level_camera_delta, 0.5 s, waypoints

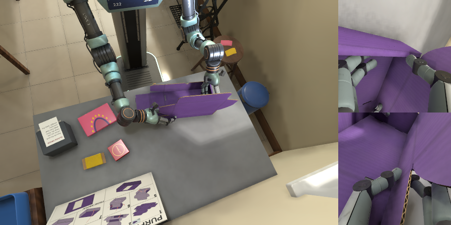R 101 858 286, 88 42 20, 38 -39 -84, 0, tips 0 4 139, 12 26 147, -12 14 146. L 303 821 374, 16 80 -58, 41 -59 -70, 50, tips 0 28 145, 12 -40 147, -12 -38 147. Base. Camera 895, 10 94 33, 99 -11 0

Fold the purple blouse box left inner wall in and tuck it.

R498517502502499503500t500516489i500472490m500475489 L505506489499495503508t500514500i500508500m500506500 B500500500
